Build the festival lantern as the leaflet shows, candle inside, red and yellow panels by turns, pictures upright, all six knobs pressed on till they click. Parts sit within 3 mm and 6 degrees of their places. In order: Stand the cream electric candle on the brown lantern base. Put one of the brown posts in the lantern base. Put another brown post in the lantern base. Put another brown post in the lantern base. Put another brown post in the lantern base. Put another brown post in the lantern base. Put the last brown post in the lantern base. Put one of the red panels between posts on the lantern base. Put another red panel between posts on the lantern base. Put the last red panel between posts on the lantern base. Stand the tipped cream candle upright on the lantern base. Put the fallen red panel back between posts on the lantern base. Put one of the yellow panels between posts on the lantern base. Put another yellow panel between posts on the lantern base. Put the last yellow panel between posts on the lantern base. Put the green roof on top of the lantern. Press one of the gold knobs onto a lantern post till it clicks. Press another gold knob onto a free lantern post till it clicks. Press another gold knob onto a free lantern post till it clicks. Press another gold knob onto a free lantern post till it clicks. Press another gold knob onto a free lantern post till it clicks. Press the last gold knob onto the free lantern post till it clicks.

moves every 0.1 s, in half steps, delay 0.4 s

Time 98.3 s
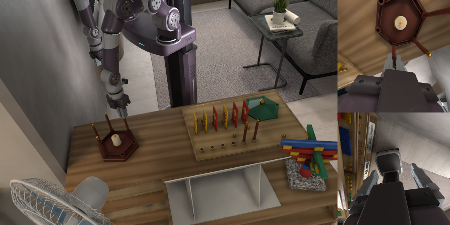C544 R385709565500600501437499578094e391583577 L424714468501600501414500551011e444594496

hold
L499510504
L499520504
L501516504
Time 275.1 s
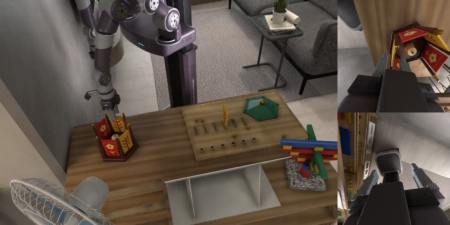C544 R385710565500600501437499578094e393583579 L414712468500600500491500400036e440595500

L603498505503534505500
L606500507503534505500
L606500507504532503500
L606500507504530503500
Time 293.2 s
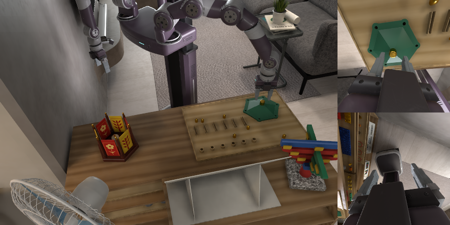C544 R385710565500600501437499578094e393583579 L597729497500600501401500514050e555620518

hold
hold
L497502504
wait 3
L500510498
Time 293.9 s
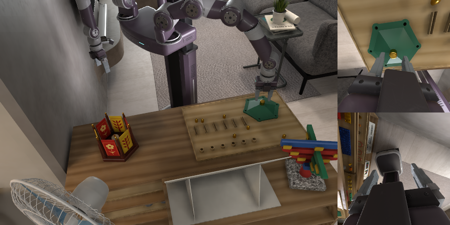C544 R385709565500600501437499578094e393583579 L597730496501600501401501514050e555620518

L501522496498500502500
L500532498
L500534502
L500522502
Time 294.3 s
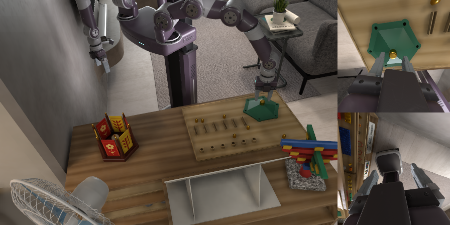C544 R385709565500600501437499578094e393583579 L597731496501600501401501514050e555620518

hold
L499500504
L499500504500500500460
L499500504500500500460
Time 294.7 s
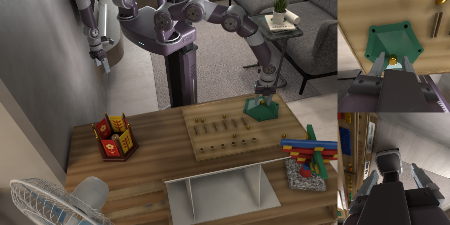C544 R385709565500600501437499578094e393583579 L597737495500600500401500514050e556627517

L499500504500500500460
L499502504500500500490
L500500502500500500490
L500500502500500502490
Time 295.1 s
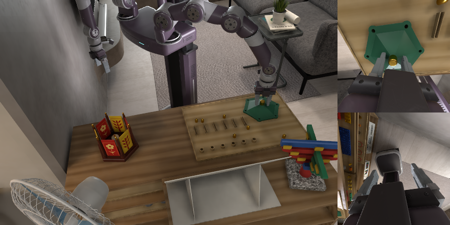C544 R385710565500600501437499578094e393583579 L597737495500600500401500514030e556627517

hold
hold
L499502504
hold
hold
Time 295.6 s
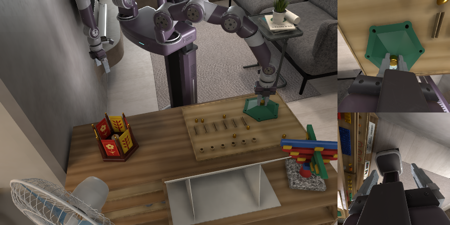C544 R385710565500600501437499578094e393583579 L597737495500600500401500514023e556627517

L499482504
L495460503
L484432497
L465414492500502500500
L439416486
L422428481500504502500
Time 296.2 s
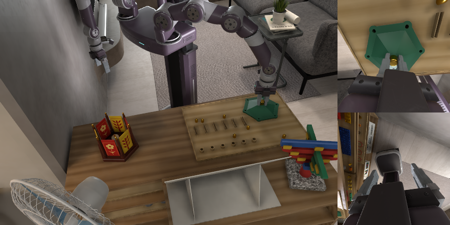C544 R385709565500600501437499578094e393583579 L597735495500600500401500514023e555623517

L409444477
L403454474500504502500
L399462473500504502500
L395466473499504504500
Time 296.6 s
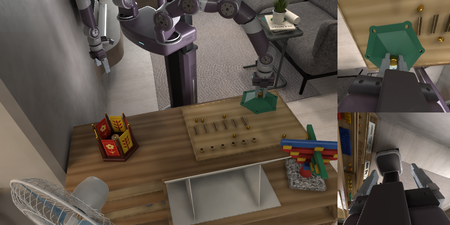C544 R385710565500600501437499578094e393583579 L588718493501600500401501515023e548603515

L395472475499504504500
L395474473500504502500
L395478473500506502500
L393480472
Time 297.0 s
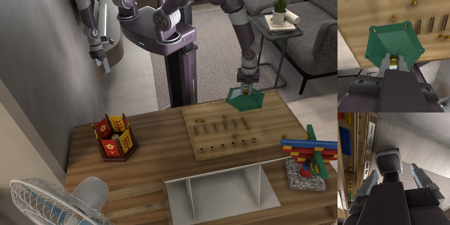C544 R385709565500600501437499578094e393583579 L567709486501600500402501518023e535590511

L395482473500504502500
L395484473500504502500
L393486474500506502500
L393486472
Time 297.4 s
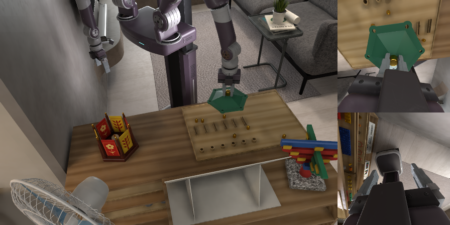C544 R385709565500600501437499578094e393583579 L547704481501600500402501521023e524584507

L393486472498504502500
L393488472497504504500
L395490473499504504500
L395488473500506502500
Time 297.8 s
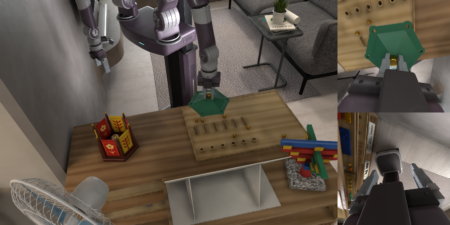C544 R385709565500600501437499578094e393583579 L524700474501600501403501524023e509579503

L393488470
L393488470498504502500
L391488472500504502500
L393488472500504502500
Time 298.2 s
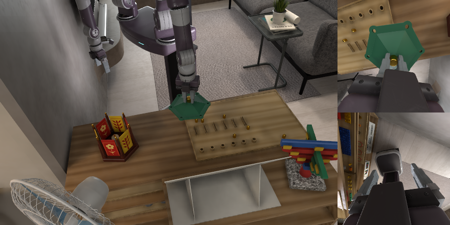C544 R385709565500600501437499578094e393583579 L498698467501600500404500527023e491576500

L393488470500506502500
L391488470
L393490472497504504500
L393490472497504504500
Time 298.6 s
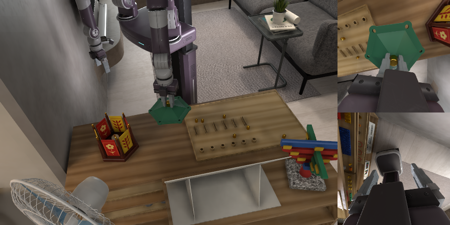C544 R385709565500600501437499578094e393583579 L477695461501600500405501530023e480576499

L391488472500504502500
L391488472500504502500
L399490473498504502500
L409490475498504502500
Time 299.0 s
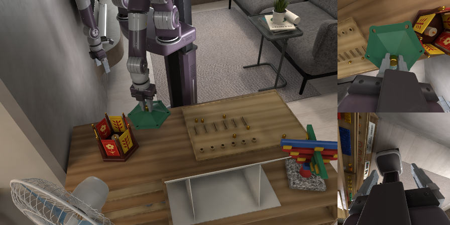C544 R385710565500600501437499578094e393583579 L454693454501600500406501533023e468579497

L430494482
L457502491500502502500
L480508499
L493514503
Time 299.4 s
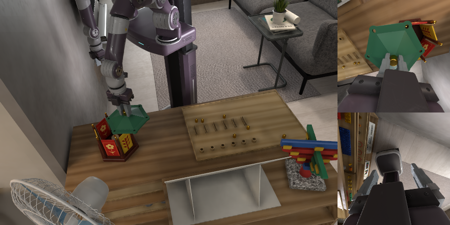C544 R385710565500600501437499578094e393583579 L429690447500600500407500537023e454586495

L499512504
L501508504
hold
hold
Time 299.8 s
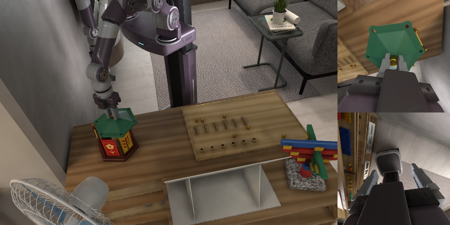C544 R385710565500600501437499578094e393583579 L421691444500600500407500538023e451589494

hold
L488502514
L474506522
L469508525
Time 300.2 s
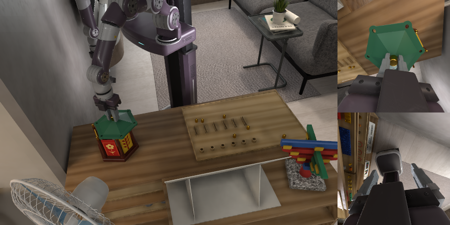C544 R385710565500600501437499578094e393583579 L421693444499600500407499538023e450590493

L471508526
L476510520
L485512516
L492508511
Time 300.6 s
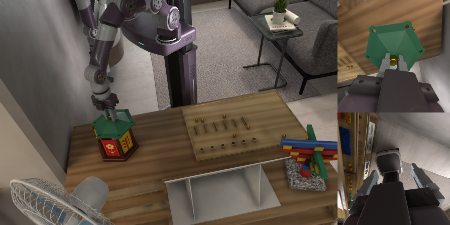C544 R385709565500600501437499578094e393583579 L417694447500600500407500538023e448590494

hold
L501498504
hold
hold
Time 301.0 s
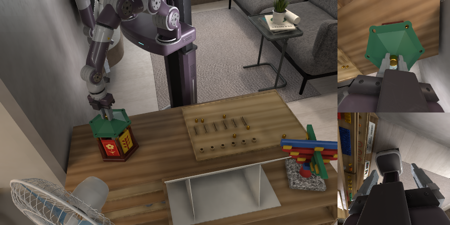C544 R385709565500600501437499578094e393583579 L412697450500600500407500538023e445592495

hold
hold
hold
L503498505
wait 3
L499500504
L499504504
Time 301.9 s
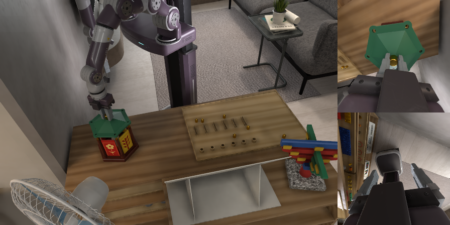C544 R385710565500600501437499578094e393583579 L412697450499600500407499538023e445592495

L499508504
L501510504
L501510504
L501510504
L501508504
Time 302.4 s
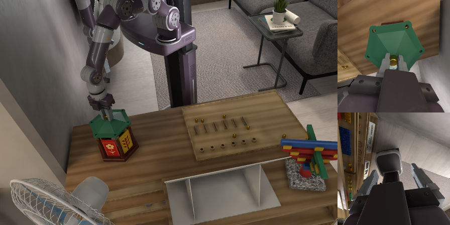C544 R385709565500600501437499578094e393583579 L412697450499600500407499538023e445592495

hold
hold
hold
L501508506
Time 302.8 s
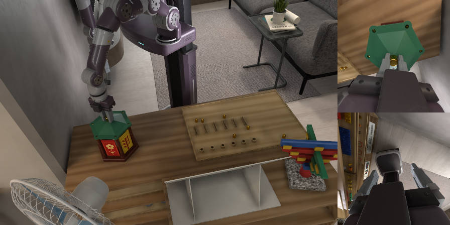C544 R385709565500600501437499578094e393583579 L412700450499600500407499538023e444594494

L501518506
L501516504
L502506502498500500519
L501500504
hold
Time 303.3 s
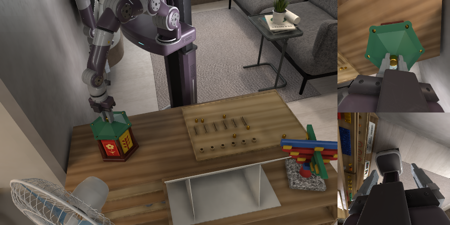C544 R385709565500600501437499578094e393583579 L412701450499600500407499538023e444595494

hold
hold
hold
L501476504
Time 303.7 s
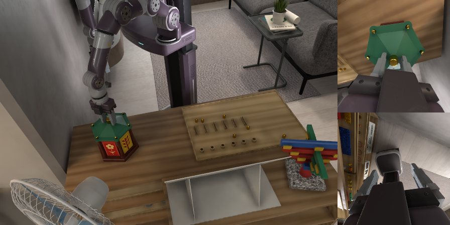C544 R385709565500600501437499578094e393583579 L412703450500600500407500538042e443596494

L503452505
L513438508500502500500
L530440513500506500500
L557476522500514500500
L582516530502518498490
